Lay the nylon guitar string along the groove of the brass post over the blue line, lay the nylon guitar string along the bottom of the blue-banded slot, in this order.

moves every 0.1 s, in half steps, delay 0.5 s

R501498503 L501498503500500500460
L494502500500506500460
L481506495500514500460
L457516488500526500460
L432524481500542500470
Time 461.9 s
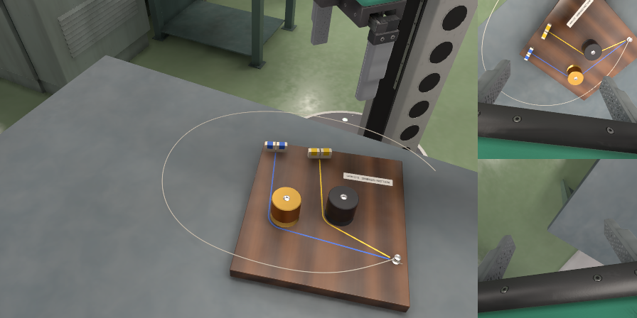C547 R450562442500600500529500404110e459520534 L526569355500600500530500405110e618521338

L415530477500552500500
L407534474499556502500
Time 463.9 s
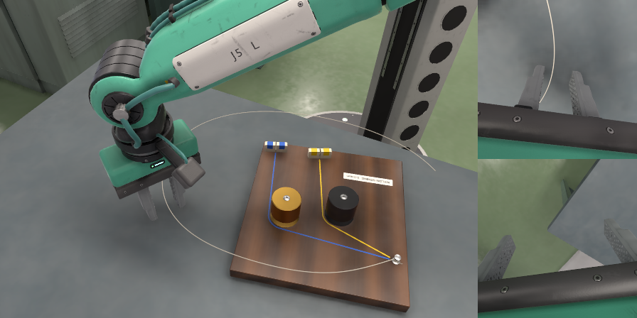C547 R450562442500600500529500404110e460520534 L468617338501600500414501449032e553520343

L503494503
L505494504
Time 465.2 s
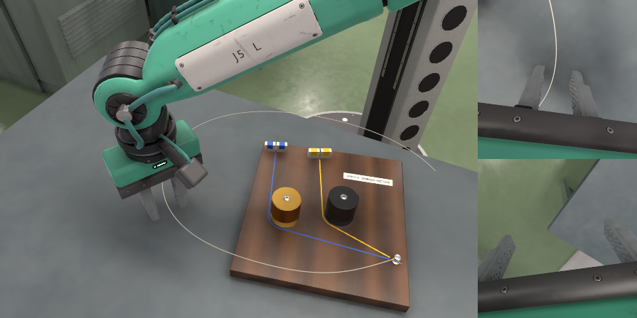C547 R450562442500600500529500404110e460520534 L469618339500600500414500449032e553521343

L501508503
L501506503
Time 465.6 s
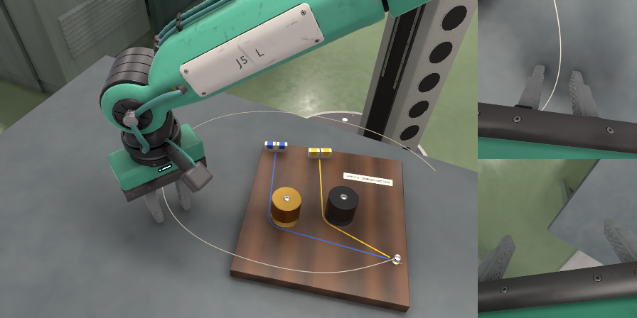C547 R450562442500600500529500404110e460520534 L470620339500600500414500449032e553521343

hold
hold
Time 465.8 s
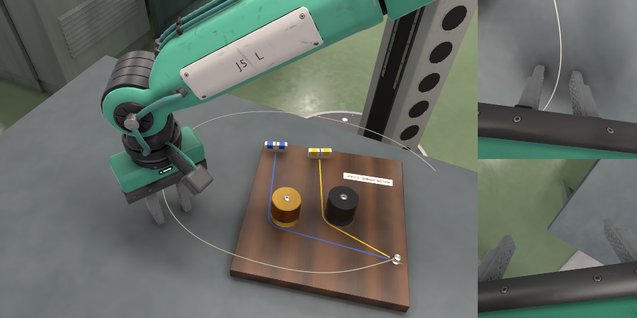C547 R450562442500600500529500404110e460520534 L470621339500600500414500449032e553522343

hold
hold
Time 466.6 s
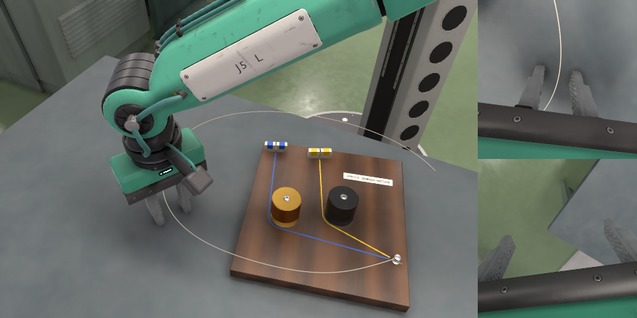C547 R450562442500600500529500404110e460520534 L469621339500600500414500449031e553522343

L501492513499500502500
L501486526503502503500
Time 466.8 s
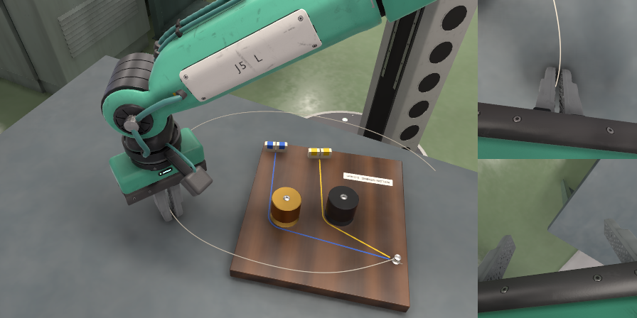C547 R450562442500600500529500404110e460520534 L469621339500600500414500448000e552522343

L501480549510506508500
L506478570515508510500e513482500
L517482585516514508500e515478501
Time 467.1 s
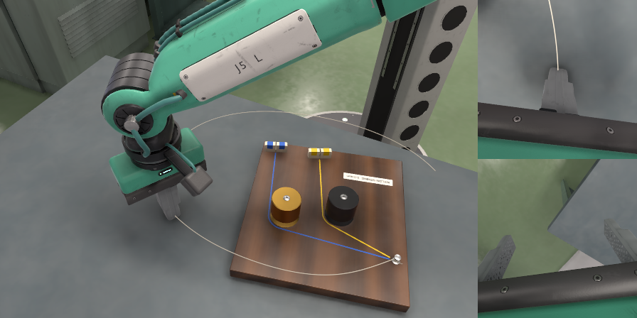C547 R450562442500600500529500404110e460520534 L469621339500600500414500449000e552522343

L531490590512518507500e518486498
L548498584508522503500
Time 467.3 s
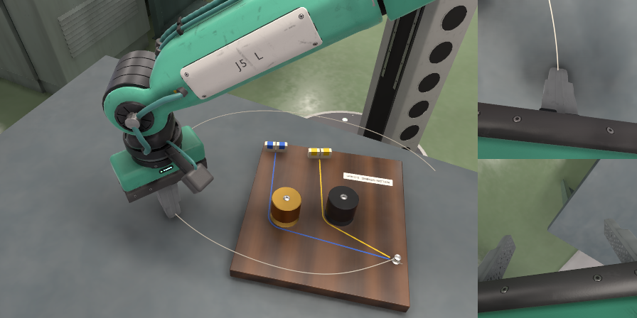C547 R450562442500600500529500404110e460520534 L469621341500600500414500449000e553522343

L560498574504524501500
L567498561500526500500
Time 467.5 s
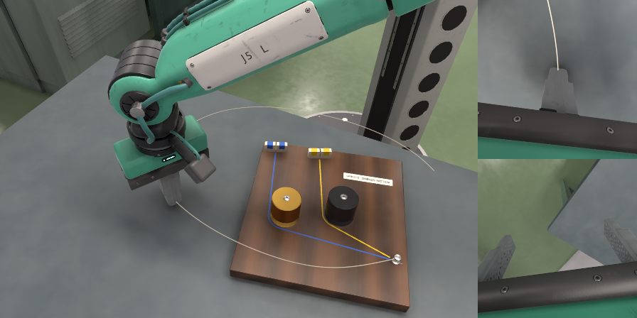C547 R450562442500600500529500404110e460520534 L470619346497600505413499451000e555521342

L570498554501526498500
L564498541501524498500
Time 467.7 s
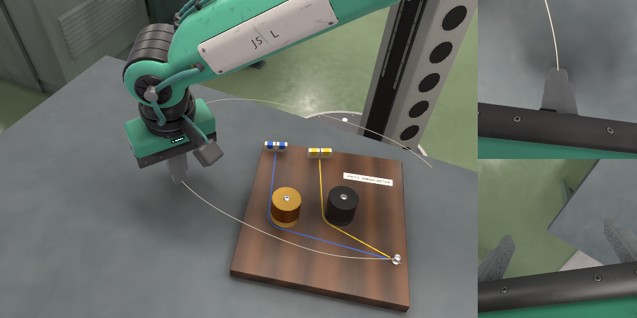C547 R450562442500600500529500404110e460520534 L472617356494599510410500456000e557518342

L553496528500520500500
L544490520500516500500
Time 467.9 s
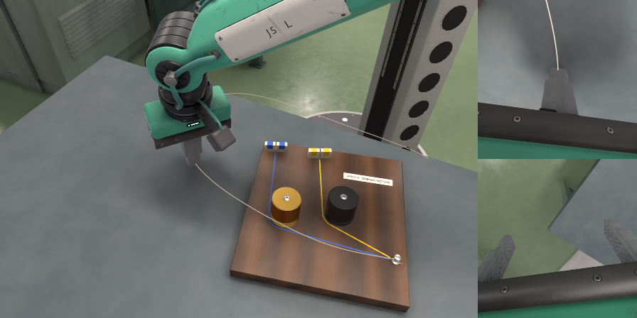C547 R450562442500600500529500404110e460520534 L477618364494599513407499463000e560517341

L539482515501514498500
L536474513501514498500
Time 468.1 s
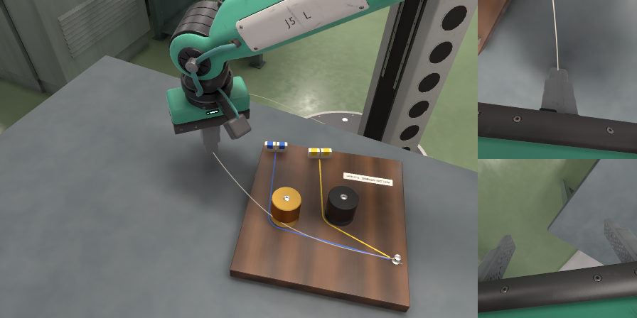C547 R450562442500600500529500404110e460520534 L485618370495599513404499473000e564516340

L534472511500512500500
L535478509500514500500
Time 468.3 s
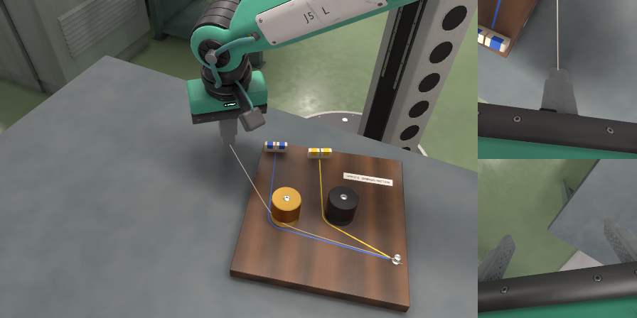C547 R450562442500600500529500404110e460520534 L491617373497599514402499481000e568516339

L540486508500516500500
L540494508501516498500
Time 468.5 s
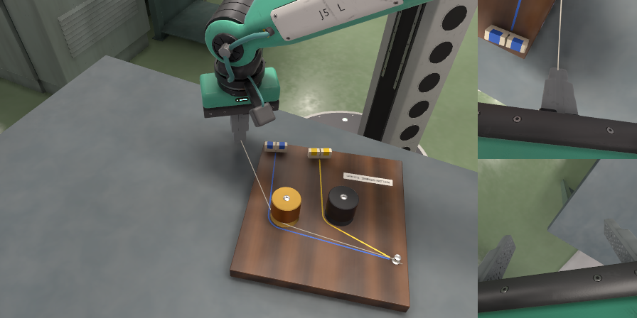C547 R450562442500600500529500404110e460520534 L495616375497599514401499486000e572516338

L538496508501514498500
L526498505500510500500
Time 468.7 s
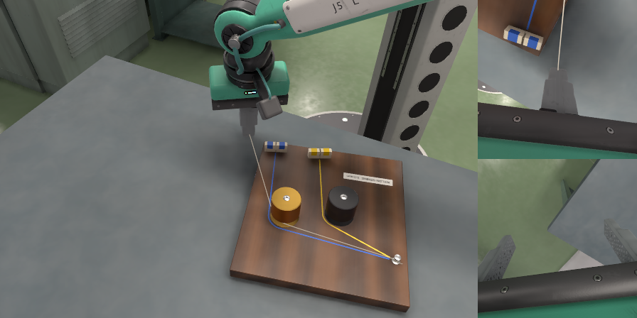C547 R450562442500600500529500404110e460520534 L499614376498599514400500491000e576516338

L518498504500508500500
L509498505
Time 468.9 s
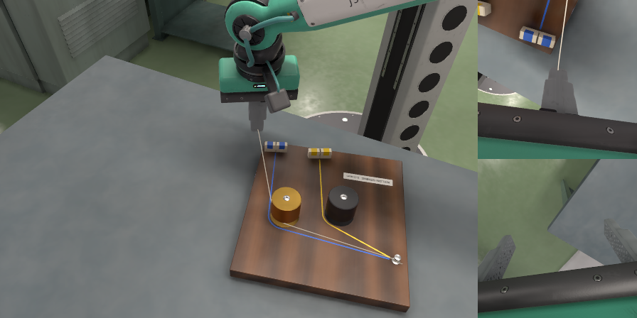C547 R450562442500600500529500404110e460520534 L503612376499599514400499496000e580516337

hold
hold
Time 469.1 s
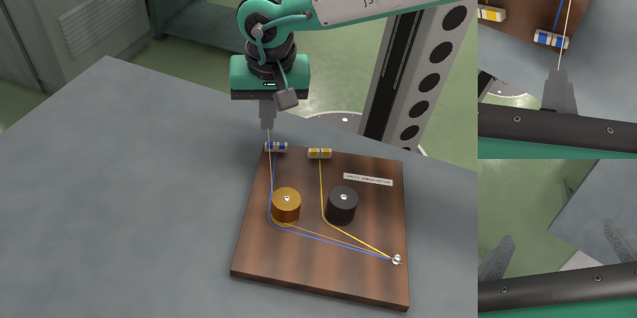C547 R450562442500600500529500404110e460520534 L507612376500599514400500502000e584517336

hold
hold
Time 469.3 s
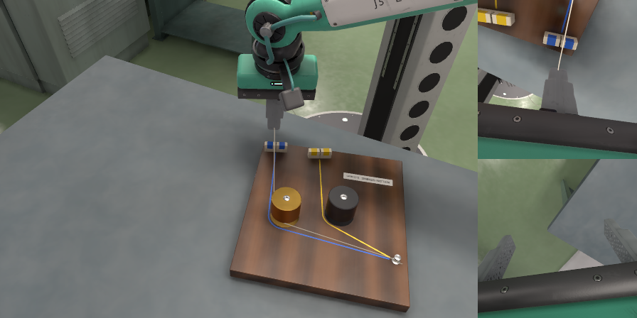C547 R450562442500600500529500404110e460520534 L509612376500599513400499505000e587519335

hold
hold
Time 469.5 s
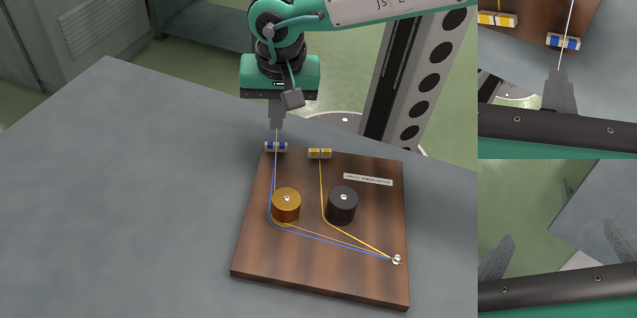C547 R450562442500600500529500404110e460520534 L510612376501599513400500507000e588519335

hold
hold
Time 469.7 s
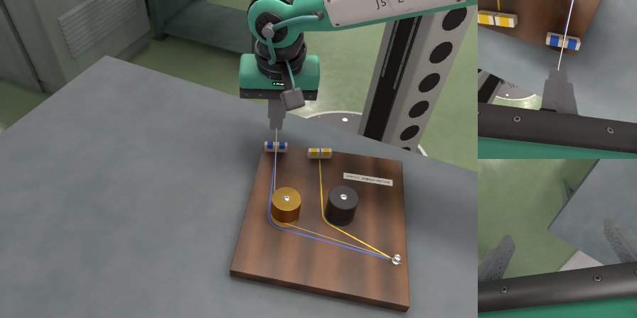C547 R450562442500600500529500404110e460520534 L510612376501599513400500507000e588519335

hold
hold
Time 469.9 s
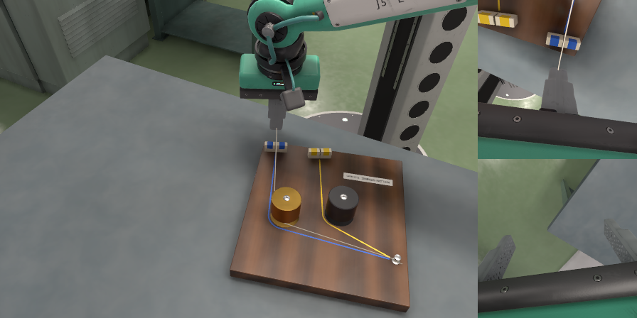C547 R450562442500600500529500404110e460520534 L510612376501599513400500507000e588519335

L499502502
L496508500
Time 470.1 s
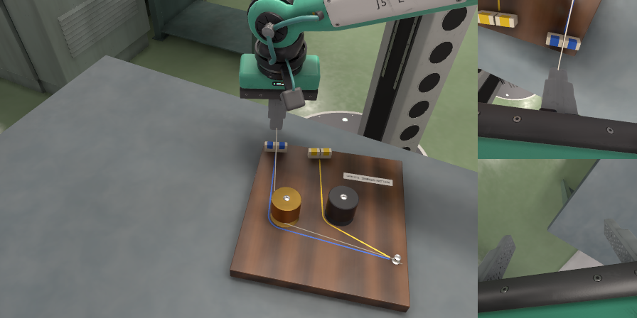C547 R450562442500600500529500404110e460520534 L510612376501599513400500507000e588519335

L497510501
L502510501
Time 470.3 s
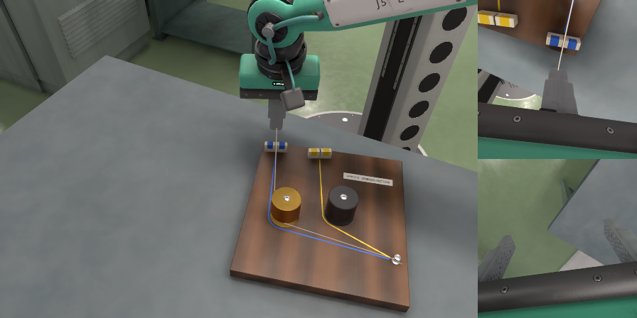C547 R450562442500600500529500404110e460520534 L510612376501599513400500507000e588519335

L506506500
L508502501
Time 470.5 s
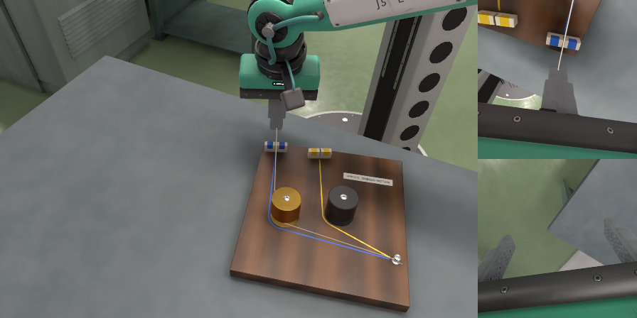C547 R450562442500600500529500404110e460520534 L510612376501599513400500507000e588519335

L510500502
L509500503
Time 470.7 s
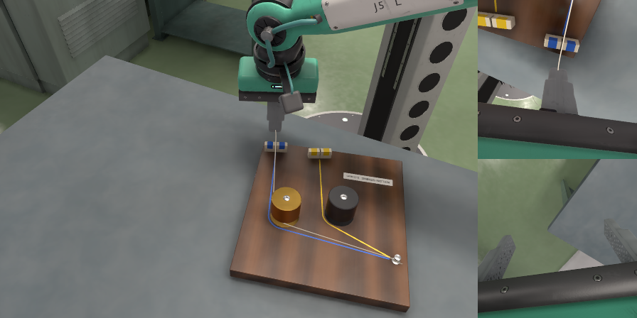C547 R450562442500600500529500404110e460520534 L509613376501599514400500507000e587519335

L506504502
L499508502
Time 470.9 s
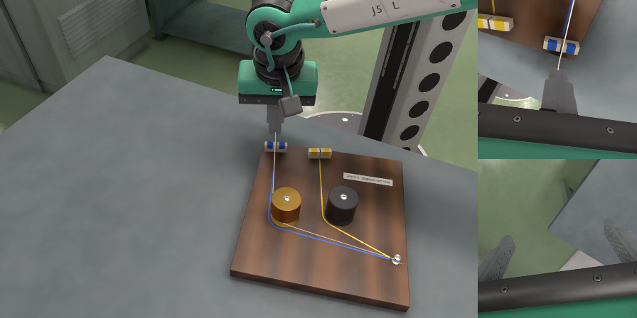C547 R450562442500600500529500404110e460520534 L509614376501599514400500507000e587519335

L495512502
L494512504
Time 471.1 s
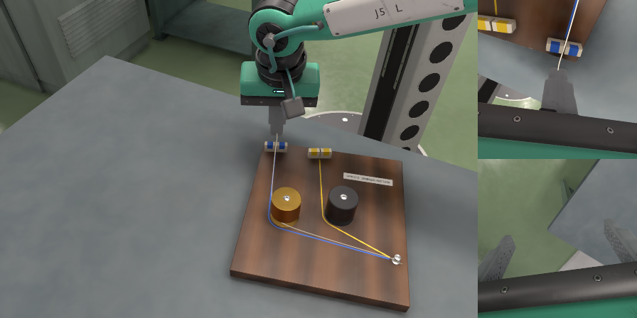C547 R450562442500600500529500404110e460520534 L510614376501599514400500507000e587520335

L497506503
hold
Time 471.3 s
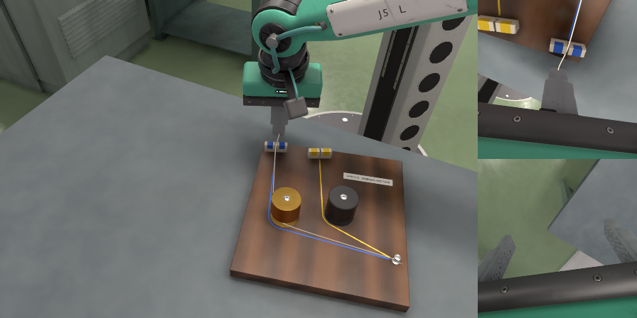C547 R450562442500600500529500404110e460520534 L511615376501599514400500507000e588520335

hold
hold
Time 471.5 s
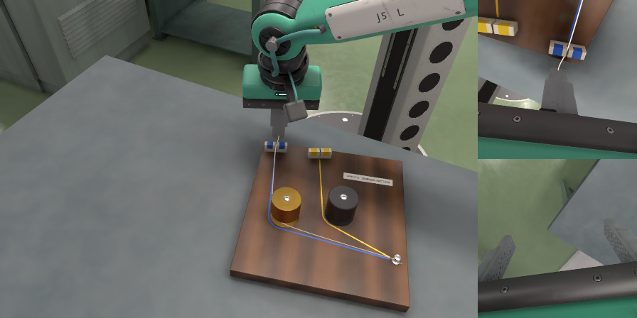C547 R450562442500600500529500404110e460520534 L510616376501599514400500507000e588520335

hold
hold
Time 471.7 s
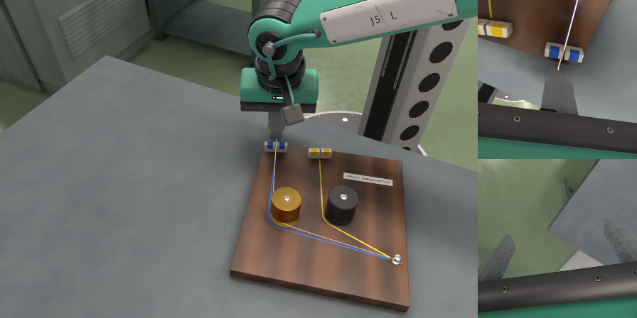C547 R450562442500600500529500404110e460520534 L510618376501599514400500507000e586520335

hold
hold
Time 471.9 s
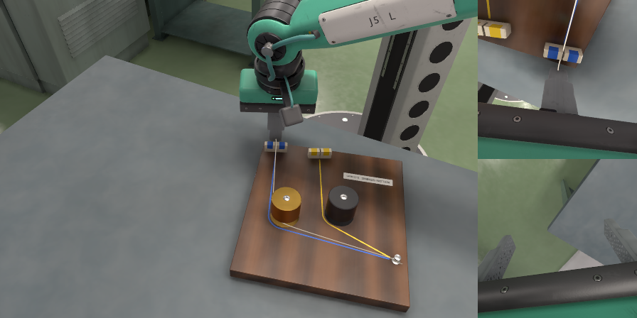C547 R450562442500600500529500404110e460520534 L510618376501599514400500507000e585520335

hold
hold
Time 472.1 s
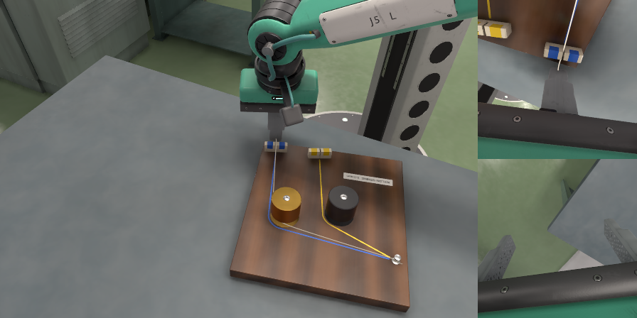C547 R450562442500600500529500404110e460520534 L510617376501599514400500507000e586520335

hold
hold
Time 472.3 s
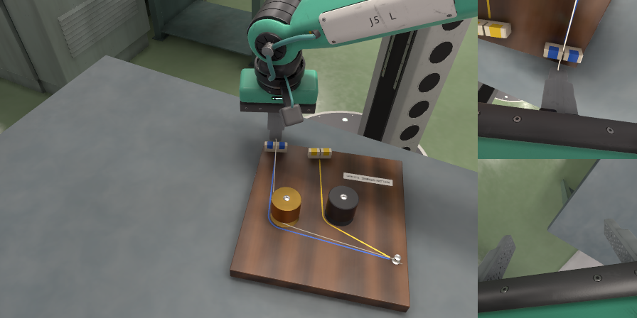C547 R450562442500600500529500404110e460520534 L510617376501599514400500507000e586520335

hold
hold
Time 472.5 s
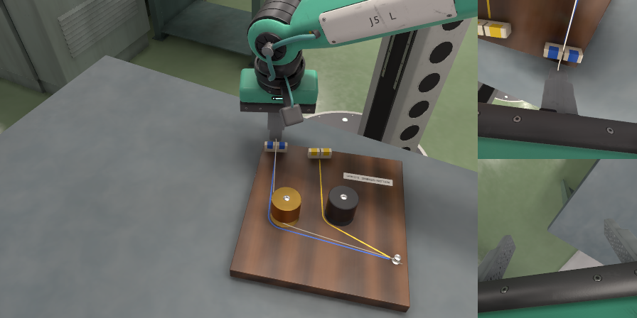C547 R450562442500600500529500404110e460520534 L510617376501599514400500507000e586520335

hold
hold
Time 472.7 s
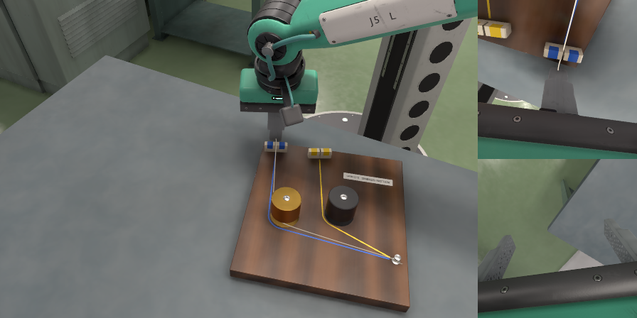C547 R450562442500600500529500404110e460520534 L510617376501599514400500507000e586520335

hold
hold
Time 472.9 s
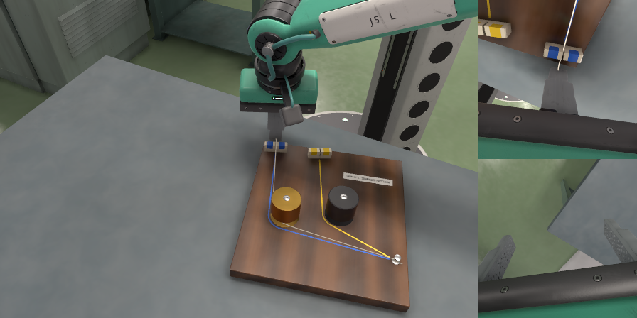C547 R450562442500600500529500404110e460520534 L510617376501599514400500507000e586520335

hold
hold
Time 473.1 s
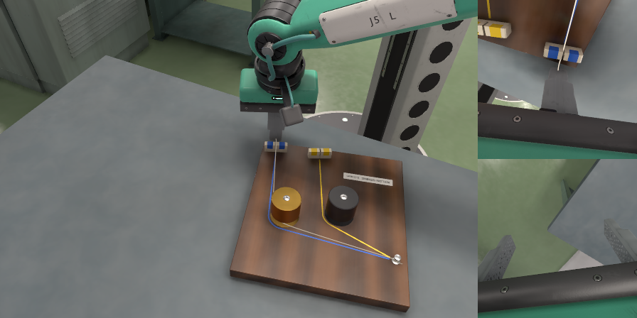C547 R450562442500600500529500404110e460520534 L510617376501599514400500507000e586520335

hold
hold
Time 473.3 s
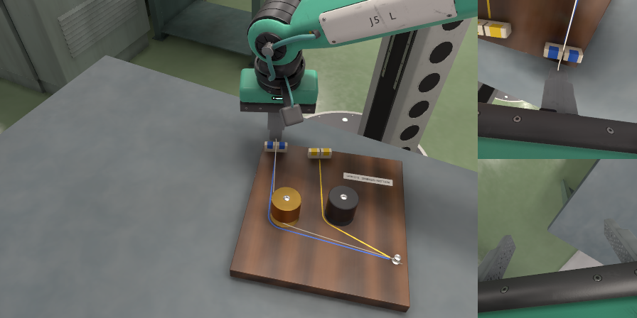C547 R450562442500600500529500404110e460520534 L510617376501599514400500507000e586520335

hold
hold
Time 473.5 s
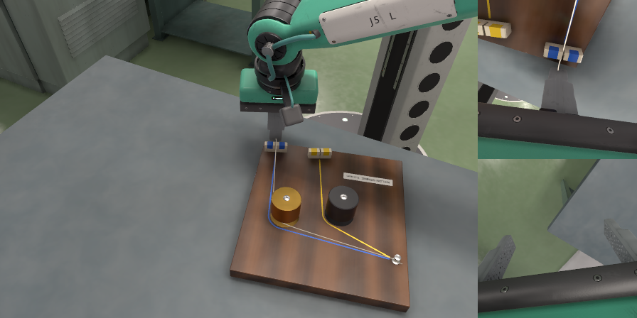C547 R450562442500600500529500404110e460520534 L510617376501599514400500507000e586520335

hold
hold
